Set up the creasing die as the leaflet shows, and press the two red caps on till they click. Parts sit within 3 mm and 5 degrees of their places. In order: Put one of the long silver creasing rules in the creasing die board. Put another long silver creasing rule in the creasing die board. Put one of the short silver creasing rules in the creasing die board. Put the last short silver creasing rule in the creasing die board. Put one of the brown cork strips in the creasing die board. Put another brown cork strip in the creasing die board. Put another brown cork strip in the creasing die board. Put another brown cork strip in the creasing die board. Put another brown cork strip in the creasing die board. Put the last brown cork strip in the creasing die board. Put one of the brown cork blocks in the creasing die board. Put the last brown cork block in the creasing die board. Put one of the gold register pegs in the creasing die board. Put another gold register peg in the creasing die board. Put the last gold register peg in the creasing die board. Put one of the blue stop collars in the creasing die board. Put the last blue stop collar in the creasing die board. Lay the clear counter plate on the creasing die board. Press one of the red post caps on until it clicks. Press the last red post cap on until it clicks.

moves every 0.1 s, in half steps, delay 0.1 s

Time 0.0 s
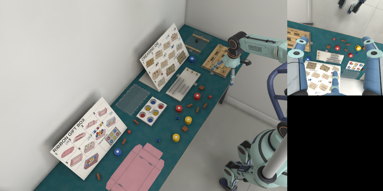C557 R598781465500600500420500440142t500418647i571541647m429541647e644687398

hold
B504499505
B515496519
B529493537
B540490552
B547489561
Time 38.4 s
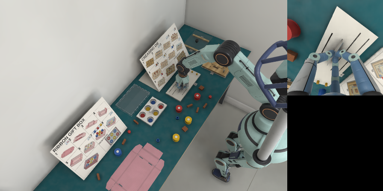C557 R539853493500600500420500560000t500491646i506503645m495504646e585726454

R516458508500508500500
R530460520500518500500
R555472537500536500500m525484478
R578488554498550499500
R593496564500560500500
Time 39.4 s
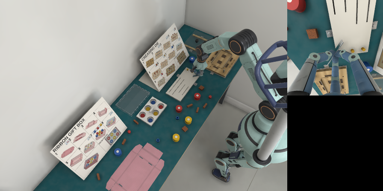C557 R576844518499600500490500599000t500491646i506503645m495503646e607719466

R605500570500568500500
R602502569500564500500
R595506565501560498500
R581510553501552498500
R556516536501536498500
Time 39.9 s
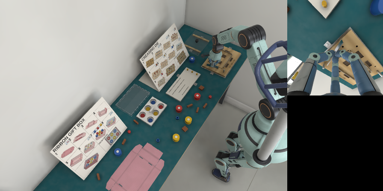C557 R603845536500600500548500588000t500491646i506503645m495503646e620723476

R531518523501520498500
R513514509500508500500
hold
R498502499
R498502499501500498500
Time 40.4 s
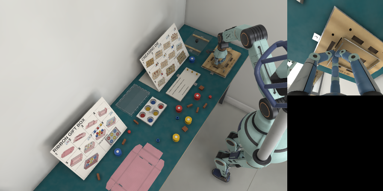C557 R609848540500600500560501580000t500491646i506503645m495503646e622725479

hold
hold
hold
R500502500
R500506500
R500508500
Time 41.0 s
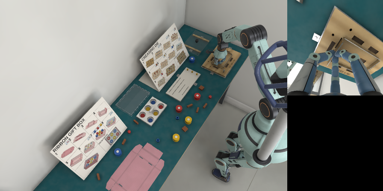C557 R609849540500600500560500580000t500491646i506503645m495503646e621726479

R502508501
R502508501501500503500
R500508500
R500510500500500500500
R499510502
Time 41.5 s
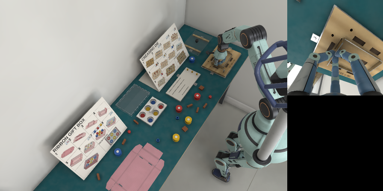C557 R609851540499600500560500580000t500491646i506503645m495503646e622727480

R499510502499504502500
R500510500496506503500
R502510501496506503500
R502508501496504503500
hold
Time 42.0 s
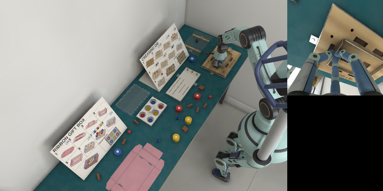C557 R609854540498600498563503578000t500491646i505503645m495503646e622729481

R500502500
hold
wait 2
R501500503t500517490i480488485m520488484
Rt500506497i493496496m507496496
Rt500499500i501501500m499500500
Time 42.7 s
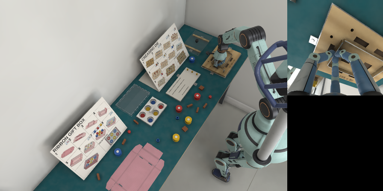C557 R609854541497600497563504578000t500491646i506503645m495504646e622730482

Rt500497500i502501500m497501500
R500502500t500496500i504502500m496502500
Rt500494500i505503500m493503500
Rt500494500i506503501m493504501
Rt500498500i506503501m493504501
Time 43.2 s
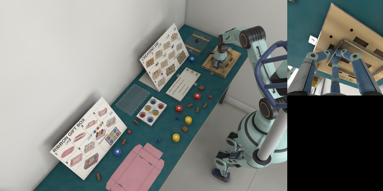C557 R609854541497600497563504578009t500484646i510506646m491506645e622730482

Ri505503501m494503501
Ri505503501m495502501
Rt500501500m496502501
hold
Rm497501501
Ri502501502m497501502
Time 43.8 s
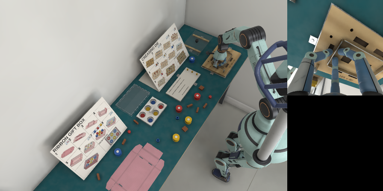C557 R609854541497600498563504578018t500484646i515509646m485509646e622730482

R500500500m498500502
R500494500i501501502
R500480500
R497466496500498500500t500493500i505503500m496503500
R487458482500488500500t500481500i514508499m487508499
R474460464500474500500t500481500i514508499m486509499
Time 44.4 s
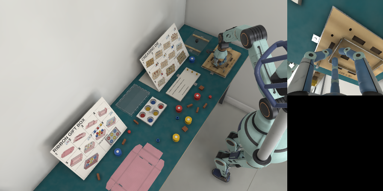C557 R608848539497600498560503580031t500477647i520512648m480512647e622725478

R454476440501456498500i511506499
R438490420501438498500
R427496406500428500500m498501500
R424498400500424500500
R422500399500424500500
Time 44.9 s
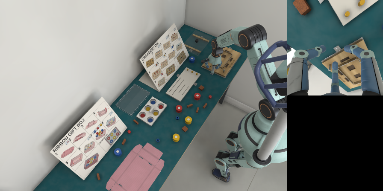C557 R592844517499600498507502600056t500464646i531518647m469518647e613715466

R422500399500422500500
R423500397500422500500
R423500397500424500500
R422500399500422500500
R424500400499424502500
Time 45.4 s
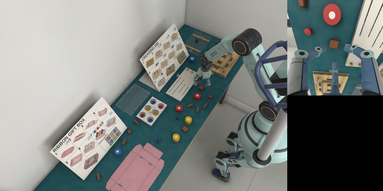C557 R571844490501600500438501579056t500464646i531518647m469518647e601709452

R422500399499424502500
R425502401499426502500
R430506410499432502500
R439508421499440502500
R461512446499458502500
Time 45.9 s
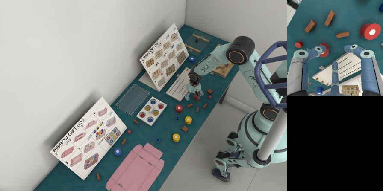C557 R551845464500600501403500523056t500464646i531518647m469518647e591709439

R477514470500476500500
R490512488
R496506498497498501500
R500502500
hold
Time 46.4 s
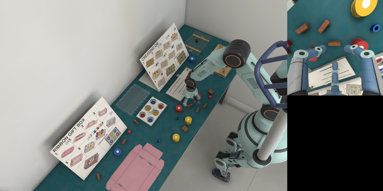C557 R548847460500600500401500513056t500464646i531518647m469518647e589711438

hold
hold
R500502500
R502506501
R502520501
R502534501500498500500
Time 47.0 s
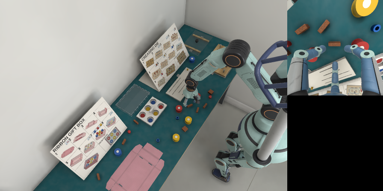C557 R549850460500600500401500513056t500464646i531518647m469518647e588712439

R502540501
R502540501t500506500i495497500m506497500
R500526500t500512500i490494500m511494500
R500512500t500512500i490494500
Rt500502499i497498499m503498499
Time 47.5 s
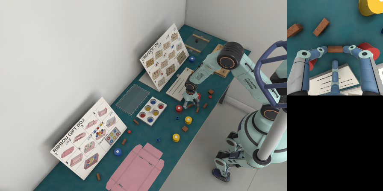C557 R549857460500600500401500512041t500471647i526516647m477513647e584717441

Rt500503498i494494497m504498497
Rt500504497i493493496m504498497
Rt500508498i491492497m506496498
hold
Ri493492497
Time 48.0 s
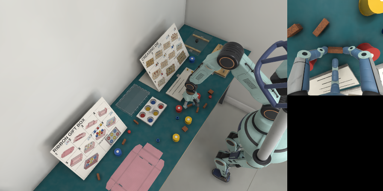C557 R549857460500600500401500512035t500471646i524517646m483510644e584717441

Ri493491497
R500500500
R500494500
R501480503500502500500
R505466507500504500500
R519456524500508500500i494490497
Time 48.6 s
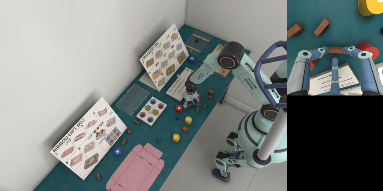C557 R549854461500600500401500513035t500471647i524517647m484509644e586714440

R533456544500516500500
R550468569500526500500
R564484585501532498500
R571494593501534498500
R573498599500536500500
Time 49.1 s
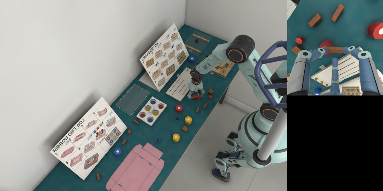C557 R562846477500600500406500533035t500471647i524516647m484509644e597710448

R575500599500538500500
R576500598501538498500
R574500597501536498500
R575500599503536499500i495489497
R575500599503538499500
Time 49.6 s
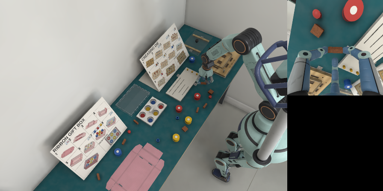C557 R582846504500600499423500564035t500471647i524516647m484509644e608713461

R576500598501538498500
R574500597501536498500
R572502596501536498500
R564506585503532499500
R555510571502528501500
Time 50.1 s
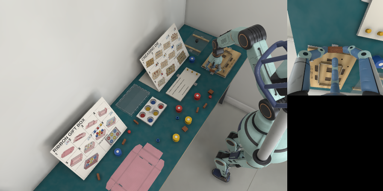C557 R602846530500600499449501586035t500471647i526515647m484509644e618721474

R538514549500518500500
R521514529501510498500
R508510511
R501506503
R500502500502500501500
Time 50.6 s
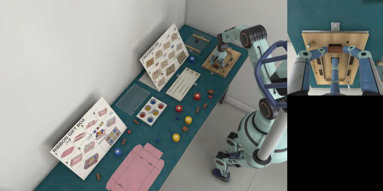C557 R609849539500600500460500592035t500471647i526515647m484509644e621726479

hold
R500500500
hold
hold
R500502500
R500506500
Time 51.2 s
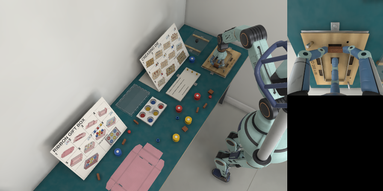C557 R609850539500600500460500592035t500471647i526515647m484509644e621726479

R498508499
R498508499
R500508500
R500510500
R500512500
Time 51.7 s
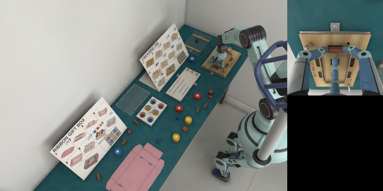C557 R609852539500600500460500592035t500471647i526515647m484509644e621727480

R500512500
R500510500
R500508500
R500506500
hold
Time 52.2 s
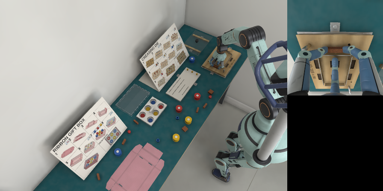C557 R609854539500600500460500592035t500471647i526515647m484509644e621728480

hold
R500504500t500504499i497495499
R500502500t500501500i500500501
Rt500498500i502501500m498501500
Rt500496500i504502500m496502500
Rt500494499i506503499m490506501
Rt500494500m489506502
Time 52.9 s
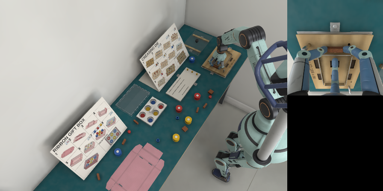C557 R609854540500600500460500592043t500467647i528517647m480511644e621728480

Rt500495500i505503500m491506502
R500500500m494504502
R500498500t500497500
R500492500t500501500i499499500m500500501
R499478497t500506499i493496499m506497499
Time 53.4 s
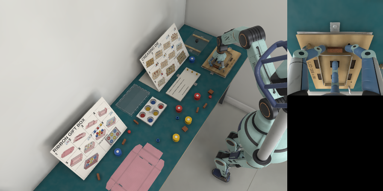C557 R609853539500600500460500592057t500462646i533519646m471517647e621728480

R498464495499498497500m504497498
R490460481499488497500t500499500i500500501m496502500
R478464459500476500500t500497501i503502501m494503501
R462476431500462500500
R449490408500448500500
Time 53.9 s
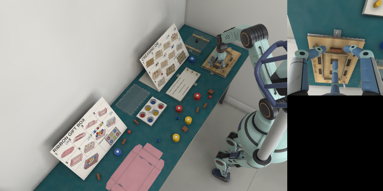C557 R604845531500600500445500583054t500464647i530518647m470517647e619718472

R440498394500438500500
R438500389497436501500
R437500386497434501500
R437500386498434499500
R438500389498434499500
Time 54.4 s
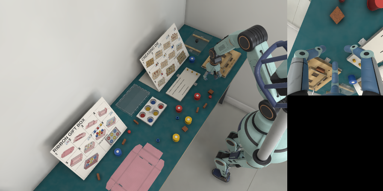C557 R587844500501600501407500537055t500464647i531518647m469518647e609709458

R438500389499436502500
R437500386499436502500
R439500387498434499500
R438500389498434499500
R438502389497436501500
